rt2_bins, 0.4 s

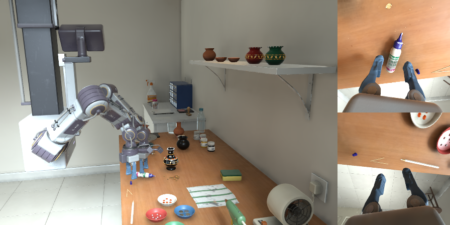R 338 -148 116, 0 0 -100, 38 -93 0, 38. L 408 53 49, 0 0 -100, -44 -90 0, 44. Base. Camera 302 -1251 611, 18 96 -21, 98 -18 -1

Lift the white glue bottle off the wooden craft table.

0 128 128 127 128 128 128 120 128 128 111 128 128 128 99 128 128 128
